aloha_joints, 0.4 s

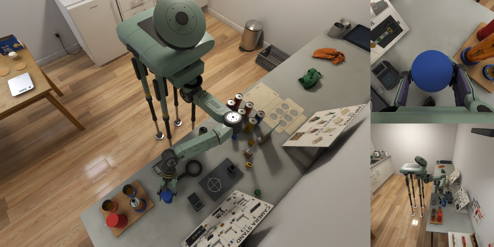R joints -2 105 89 108 107 67 -63, 602 -486 128, 37 -44 -82, -77 -64 0, 58. Torso joints 614. Base. Camera 792 -505 1167, -39 31 -87, 64 77 -1
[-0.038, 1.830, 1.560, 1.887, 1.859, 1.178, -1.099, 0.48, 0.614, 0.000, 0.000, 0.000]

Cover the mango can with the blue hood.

[-0.038, 1.839, 1.547, 1.882, 1.844, 1.185, -1.091, 0.47, 0.614, 0.000, 0.000, 0.000]
